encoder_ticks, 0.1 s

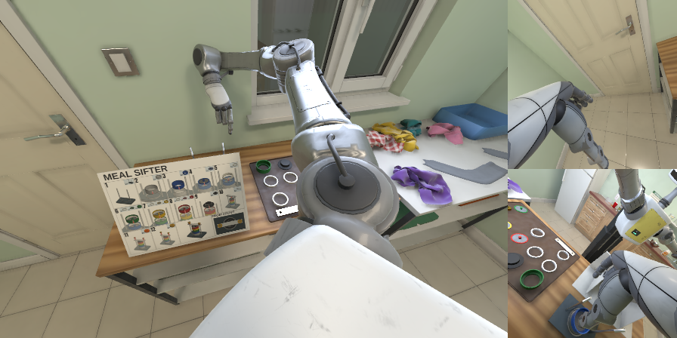R joints 85 73 -94 57 -53 114 28, 566 -465 272, 1 1 -100, -89 46 0, 53, tips 11 3 134, 16 99 136, 7 47 80, -11 43 71. L joints 14 81 20 132 80 -94 42, 490 449 371, 0 0 -100, -100 0 0, 104, tips 9 10 133, 25 -112 135, 6 -113 135, -11 -113 131. Torso joints 704. Base. Head -51 45. Camera 106 -63 625, 44 -55 -71, -78 -62 0
3015,2879,978,2697,1440,3348,2364,53,11,3,134,16,99,136,7,47,80,-11,43,71,2209,2971,2279,3553,2959,977,2529,104,9,10,133,25,-112,135,6,-113,135,-11,-113,131,704,0,0,2048,1462,2561

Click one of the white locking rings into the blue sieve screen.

2981,2943,974,2768,1400,3327,2305,57,10,1,134,16,101,136,7,47,79,-11,44,70,2209,2971,2278,3553,2959,977,2529,104,9,10,133,25,-112,135,6,-113,135,-11,-113,131,704,0,0,2048,1464,2561
